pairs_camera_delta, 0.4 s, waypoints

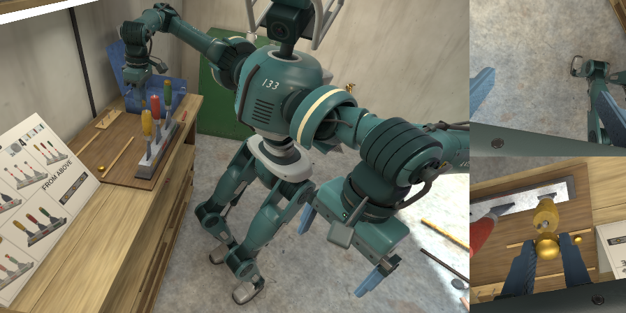R -307 -180 860, -14 78 61, -11 60 -79, 26. L 154 157 418, -13 78 61, -55 -57 61, 110. Base. Camera 1481, 13 -78 -61

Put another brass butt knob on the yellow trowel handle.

R: position x=+14 y=+9 z=+5 grip=-26 | L: position x=+0 y=+0 z=+0 | base forward=+0 left=+0 turn_left=+0.0
